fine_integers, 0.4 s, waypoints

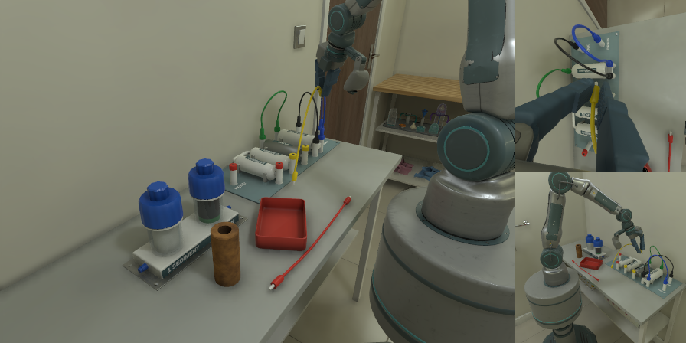R 565 -93 255, 40 -17 -90, -92 -6 -39, 12. Base. Camera -206 664 508, 75 -48 -46, -54 -84 0
56468,-9277,25501,-20886,20322,-6167,1159,0,0,0

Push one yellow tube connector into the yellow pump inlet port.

55166,-2684,19545,-15900,22860,-2762,0,10,-7,-1
